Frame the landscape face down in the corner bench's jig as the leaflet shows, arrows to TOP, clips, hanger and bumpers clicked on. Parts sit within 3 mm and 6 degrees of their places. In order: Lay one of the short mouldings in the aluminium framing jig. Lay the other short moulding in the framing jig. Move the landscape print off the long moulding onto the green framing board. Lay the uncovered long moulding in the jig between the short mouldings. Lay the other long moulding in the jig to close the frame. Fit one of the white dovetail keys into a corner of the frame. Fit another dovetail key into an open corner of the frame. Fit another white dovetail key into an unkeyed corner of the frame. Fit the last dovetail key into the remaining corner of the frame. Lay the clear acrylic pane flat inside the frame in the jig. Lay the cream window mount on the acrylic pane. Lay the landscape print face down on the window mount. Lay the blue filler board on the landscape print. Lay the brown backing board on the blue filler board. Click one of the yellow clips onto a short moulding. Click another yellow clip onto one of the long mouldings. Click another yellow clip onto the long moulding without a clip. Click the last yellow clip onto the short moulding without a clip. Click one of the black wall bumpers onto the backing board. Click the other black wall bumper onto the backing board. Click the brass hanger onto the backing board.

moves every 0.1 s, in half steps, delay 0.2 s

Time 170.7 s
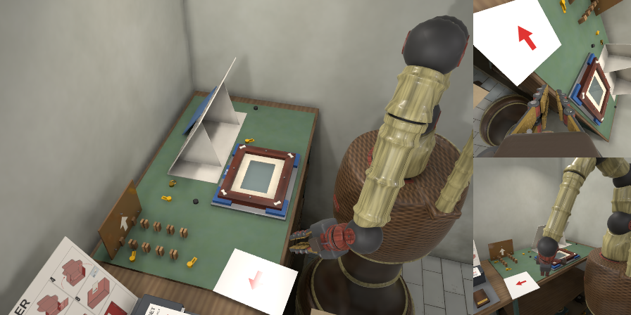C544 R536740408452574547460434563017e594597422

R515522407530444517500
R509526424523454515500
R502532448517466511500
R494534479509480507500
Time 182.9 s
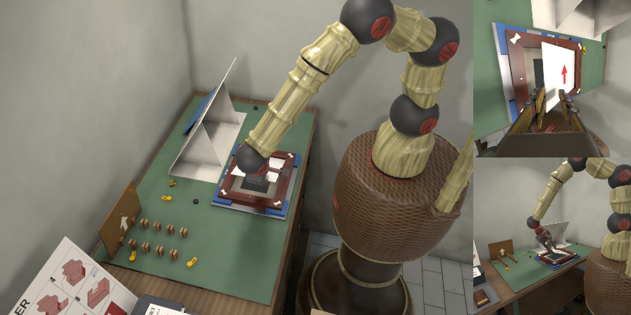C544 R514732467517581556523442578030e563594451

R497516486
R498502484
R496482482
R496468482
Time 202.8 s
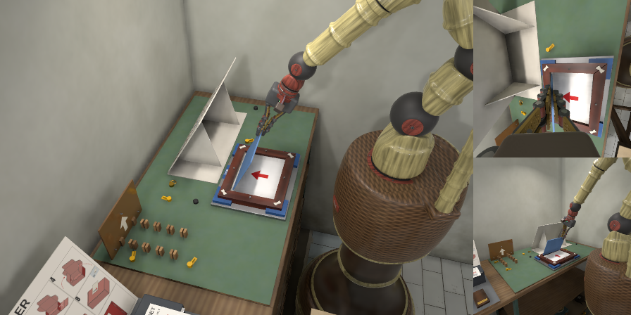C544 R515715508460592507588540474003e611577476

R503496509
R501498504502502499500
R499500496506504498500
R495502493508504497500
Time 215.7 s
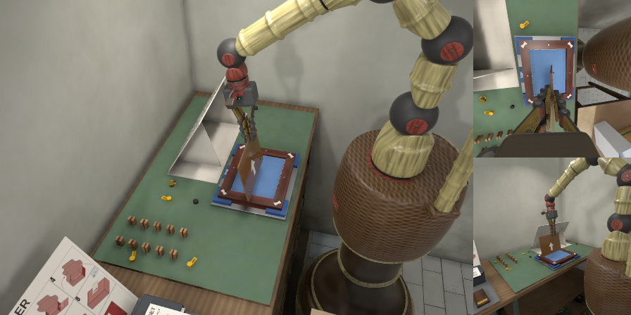C544 R509702491520598490594478473004e585579480

R543520529
R520524514501500497500
R506522504
hold
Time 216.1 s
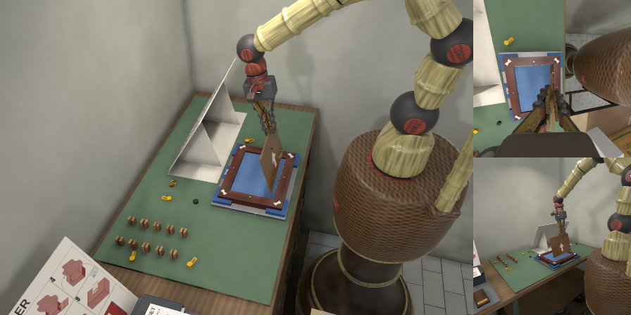C544 R522705499523597490593475473004e588579482

hold
Re479482506
hold
hold
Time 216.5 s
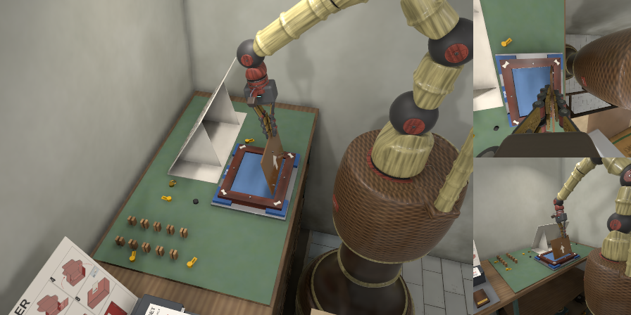C544 R522708499524597490593474473004e587578482

Re482494504
hold
hold
hold
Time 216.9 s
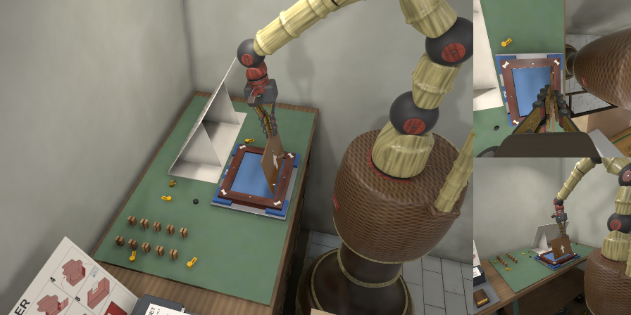C544 R522708499524597490593474473004e586577482

hold
hold
hold
R499496498
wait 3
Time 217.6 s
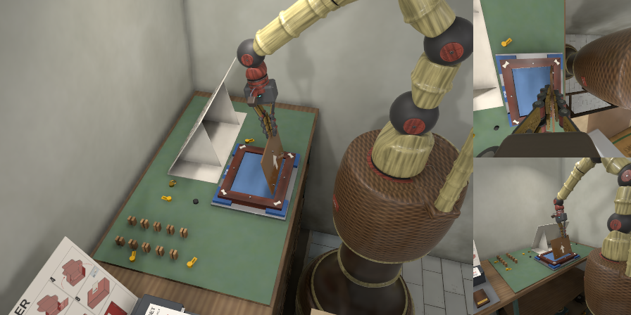C544 R521708499524597490593474473004e585577482

R501496497497500499500
R501496496
R501506497
R502518499
R503518497
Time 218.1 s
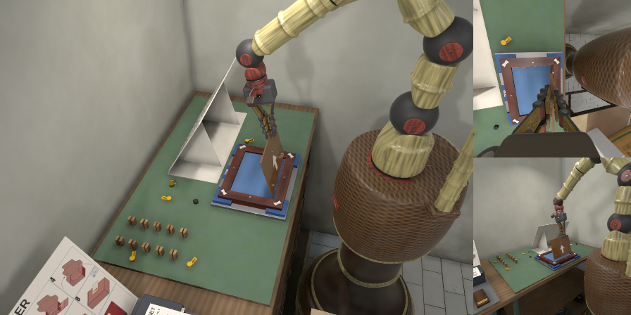C544 R521708498524596489593474473004e585577483

R502508493
R503498490
R503496490
R505498496498500501500
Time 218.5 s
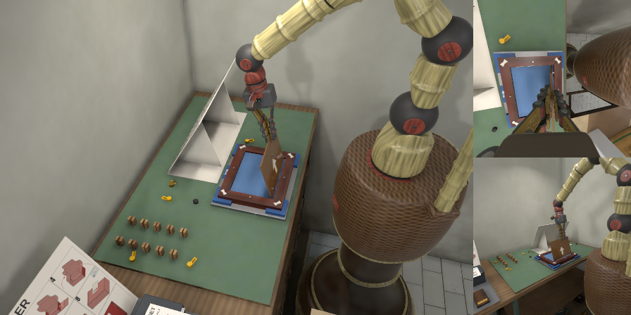C544 R521711497524596489593473473004e583578483

R506502500496502501500
R508504504494502502500
R508504505494502502500
R510502505
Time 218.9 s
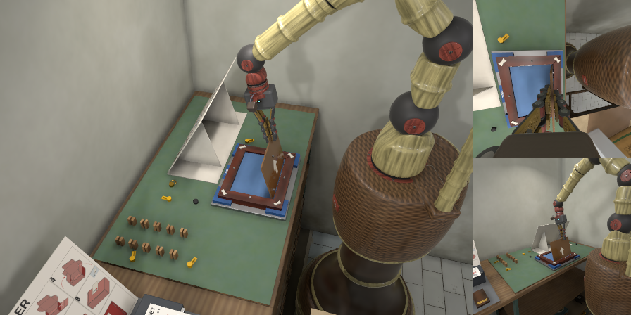C544 R522712497524596488593474473004e584578483

R511502502498500501540
R509500501500500500540
R506500500500500500540
R504500501499500498540
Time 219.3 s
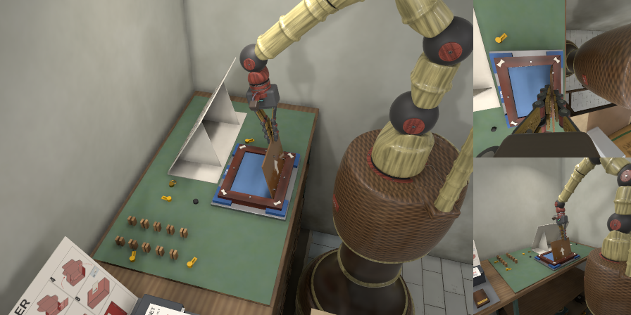C544 R523713498523596486593474473004e584578483

R503498501499500498540
R500496500500500500540
R502496499500500500538
hold
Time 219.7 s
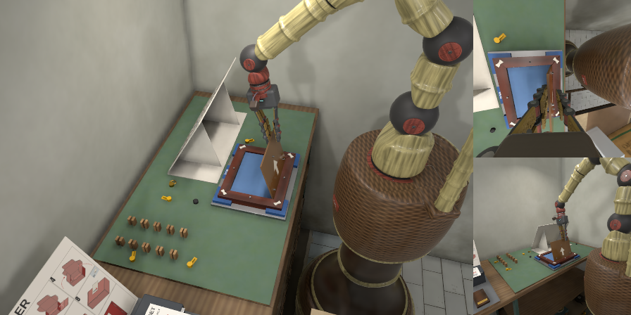C544 R523713498523596486592473473026e584578484

hold
hold
hold
hold
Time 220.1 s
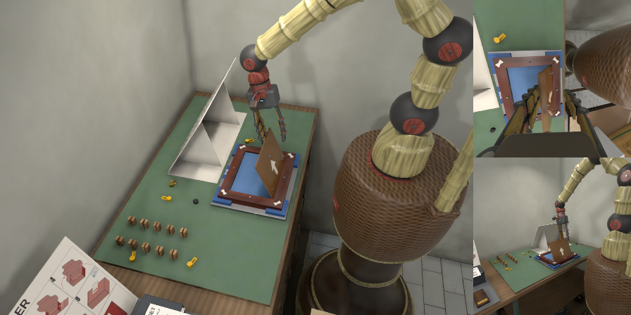C544 R523713498524596486592473473056e584578484

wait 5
R483508506
R462520512
R442536517
R437544519
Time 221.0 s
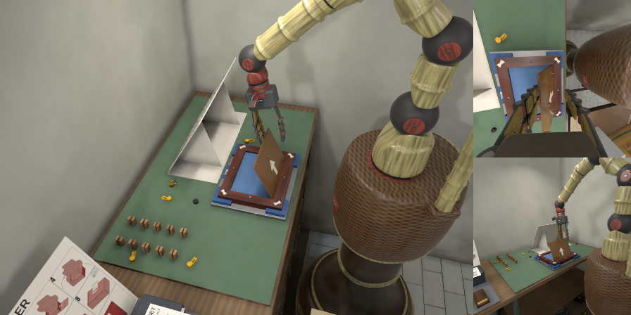C544 R520715499524596486592473473056e580580485

R444556516
R456562514
R471562508
R479558508
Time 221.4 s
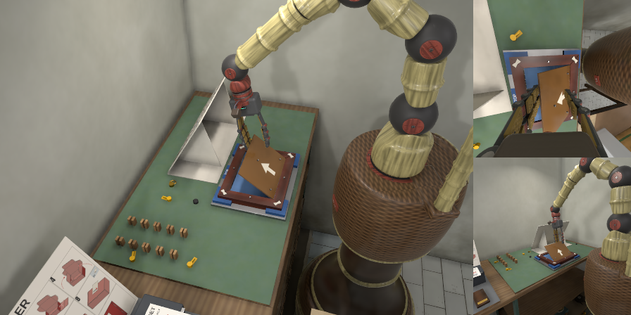C544 R508726503524596485592472473056e566588489

R486552503
R490544502
R490526502
R487508505
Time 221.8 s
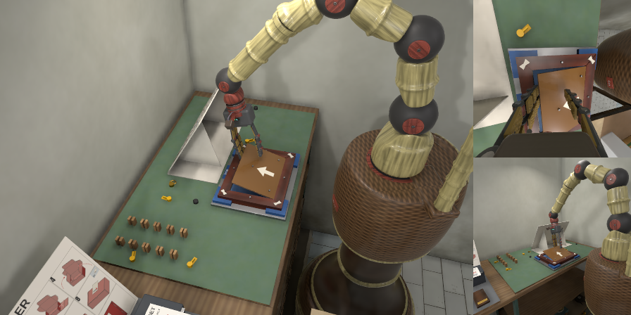C544 R504737504524596485592473473056e558595492

R489484504
R494470502
R497460499
R502462499
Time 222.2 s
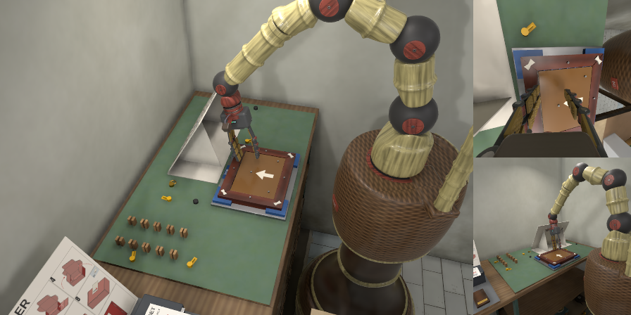C544 R502736505524596486592473473056e557596492

R502474499
R500486500
hold
hold
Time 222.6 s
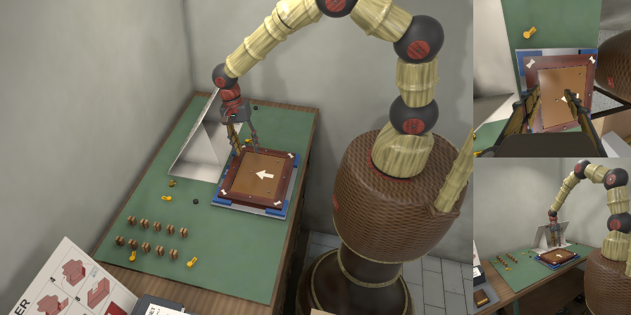C544 R501731505523596486592473473056e559593491

R504498499
hold
hold
R504496499
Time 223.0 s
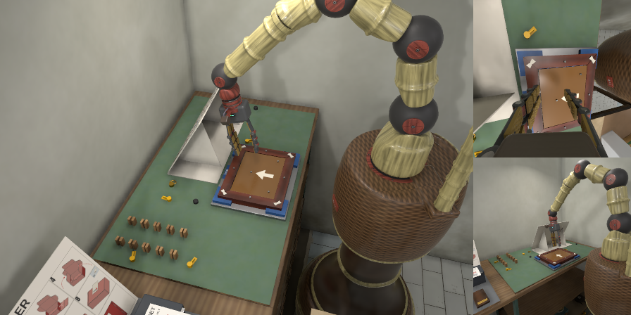C544 R501731505524596486592473473056e559593491

hold
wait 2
R523498500503506503472
R546498503508516504500
R577496506511526507500
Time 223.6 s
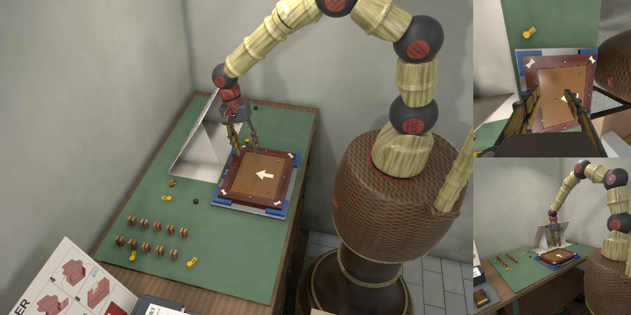C544 R502731505523596486592474471056e560593491

R592496513515534507500
R588496532518546508500
R566498553519556510500
R527502575520562514500
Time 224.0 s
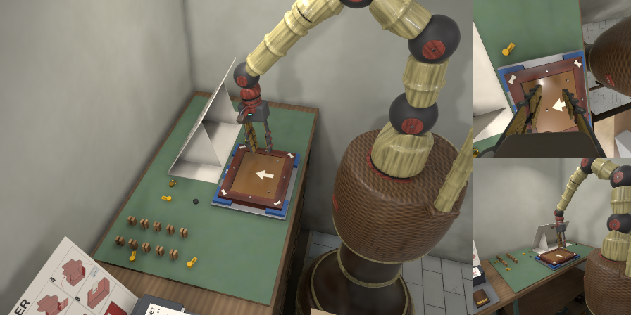C544 R519731508515598491584482449038e574585489

R494508587520562514500
R456516590517552513500
R432526587512542510500
R423532579510534509500
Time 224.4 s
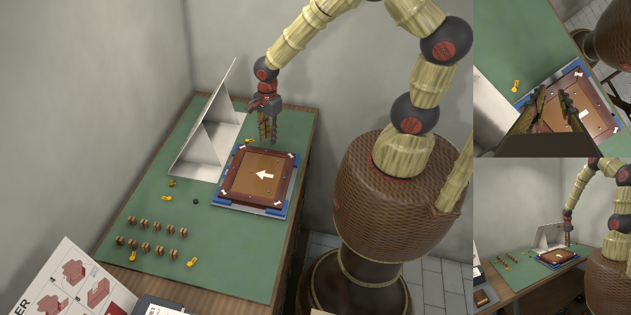C544 R519733524504600499557497418028e578585493

R425534570508530510500
R445532552507520508500
R463532533507512506500
R482530515504506505500
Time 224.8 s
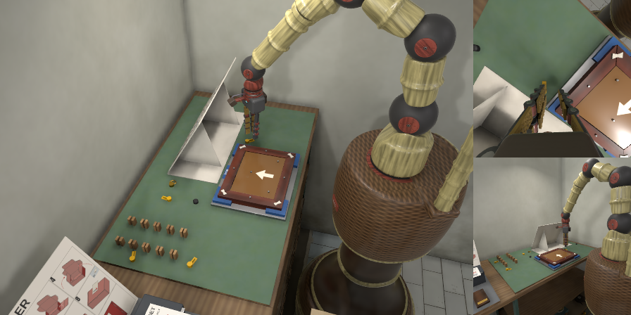C544 R505740538499600504539504408028e568593501

R495526504
R500514500
hold
hold
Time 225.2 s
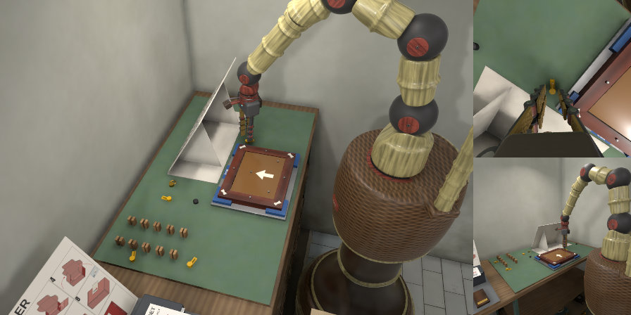C544 R503746540498600505537506407028e565597503

hold
hold
hold
R499496498
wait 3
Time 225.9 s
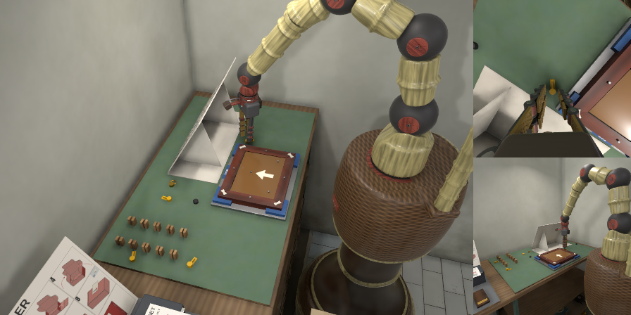C544 R502746540497600505537506407028e565597503

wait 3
R501508497
R502518495
R502522495501498497500
R501516497
R502508499500500500500
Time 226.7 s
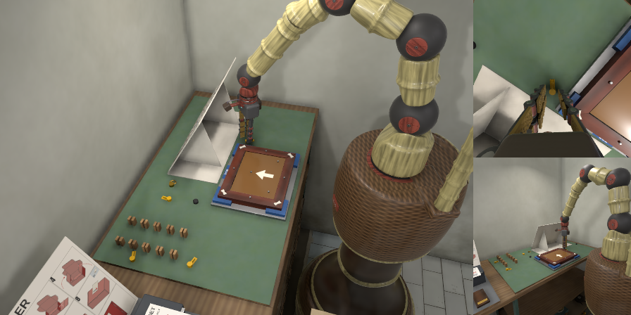C544 R503749540498600505537506407028e563599503

hold
hold
R502494499500500500472
R501496497
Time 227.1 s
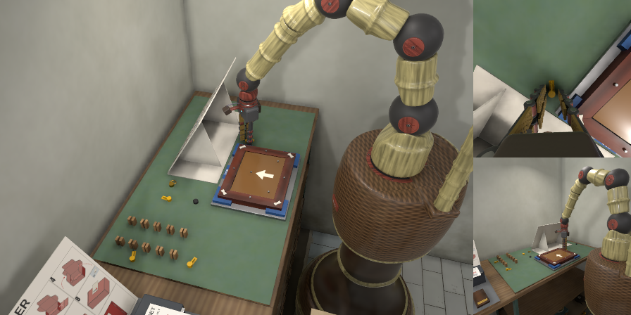C544 R502751540498600505537506407028e562600504

hold
hold
hold
hold
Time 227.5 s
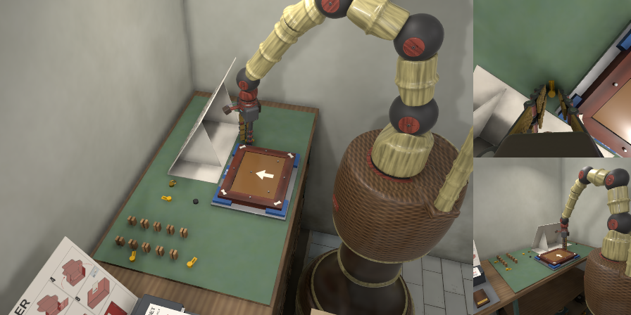C544 R502751540498600505537506407024e562600504

hold
hold
hold
hold
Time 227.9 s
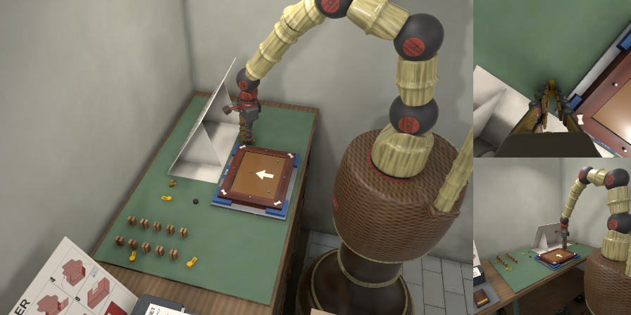C544 R502751540498600505537506407014e562600504

hold
hold
R511476494
R521456488501498502500
